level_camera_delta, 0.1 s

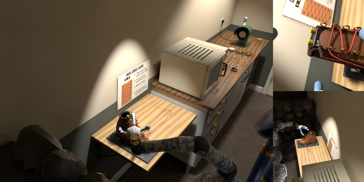R 15 1008 1170, -15 16 98, -7 98 -17, 141, tips 0 -79 147, 68 39 146, -68 39 147. Base. Camera 2038, 3 54 84, 100 -5 0

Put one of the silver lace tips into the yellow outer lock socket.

R502499499504500488499t500500500i501500500m500500500 B500500500
